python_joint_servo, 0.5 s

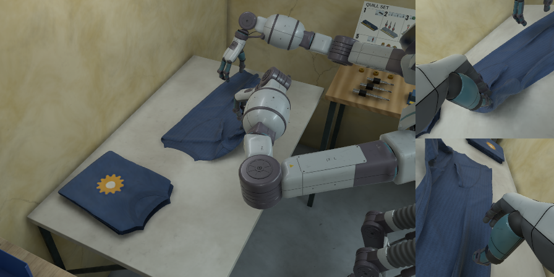R joints 93 37 -45 56 84 -83 -57, 904 -352 903, -3 -8 -100, 41 91 -8, 74, tips 21 10 153, 29 105 155, 6 105 155. L joints 107 36 -82 117 47 -83 71, 698 1 959, 0 1 -100, -99 16 0, 0, tips 21 -48 155, 30 -65 156, 6 -62 155. Torso joints 420. Base. Camera 253 1228 1989, 34 -67 -66, -90 -44 -1
right.servo_j([1.624, 0.644, -0.785, 0.982, 1.458, -1.447, -0.998])
right.gripper.move(0.074)
right.move_thumb(0.021, 0.010, 0.153)
right.move_index(0.029, 0.105, 0.155)
right.move_middle(0.006, 0.105, 0.155)
left.servo_j([1.874, 0.635, -1.432, 2.049, 0.827, -1.450, 1.243])
left.gripper.move(0.000)
left.move_thumb(0.021, -0.048, 0.155)
left.move_index(0.030, -0.065, 0.156)
left.move_middle(0.006, -0.062, 0.155)
torso.move(0.420)
base.move(0.000, 0.000, 0.000)

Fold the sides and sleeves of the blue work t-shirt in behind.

right.servo_j([1.633, 0.651, -0.810, 0.981, 1.477, -1.436, -0.997])
right.gripper.move(0.075)
right.move_thumb(0.022, 0.010, 0.153)
left.servo_j([1.869, 0.661, -1.450, 2.067, 0.815, -1.430, 1.250])
left.move_thumb(0.022, -0.063, 0.150)
left.move_index(0.029, -0.055, 0.152)
left.move_middle(0.006, -0.058, 0.153)
